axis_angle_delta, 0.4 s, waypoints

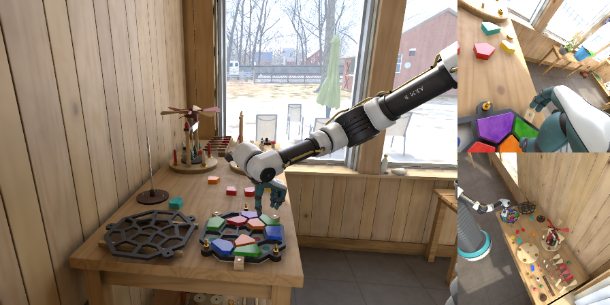R 189 -621 58, 0 -1 -100, -100 -7 0, 55, tips 15 12 124, 24 81 125, 7 82 125, -10 41 62, -21 39 56. Base. Camera 778 -38 489, -57 -77 -29, -80 60 0

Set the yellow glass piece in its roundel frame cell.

position: -0.5 -0.9 0.4; rotation: 0.09 -0.08 0.99 0.8; gripper: 5.5; thumb: 0.0 -0.1 0.0; index: 0.0 0.0 0.0; middle: 0.0 0.0 0.0; ring: 0.0 0.0 0.2; little: 0.0 0.0 0.2
base: 0.0 0.0 0.0
